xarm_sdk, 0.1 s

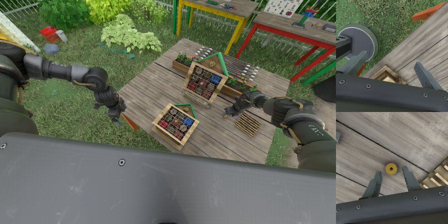R 584 -414 45, 13 3 -99, 21 -98 0, 48. L 390 325 231, 0 0 -100, 100 7 0, 110. Base. Camera 114 7 847, 48 6 -88, 12 -99 0
right.set_servo_cartesian([584.3, -414.3, 45.1, -179.8, -7.6, 12.1])
right.set_gripper_position(368)
left.set_servo_cartesian([390.1, 324.8, 231.0, 180.0, 0.3, 93.8])
left.set_gripper_position(850)
base.move(0.0, 0.0, 0.0)

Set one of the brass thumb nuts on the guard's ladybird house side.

right.set_servo_cartesian([585.2, -412.2, 23.9, -179.9, -7.5, 12.2])
left.set_servo_cartesian([390.4, 325.4, 230.6, 180.0, 0.3, 93.8])
base.move(-0.1, 0.0, 0.0)
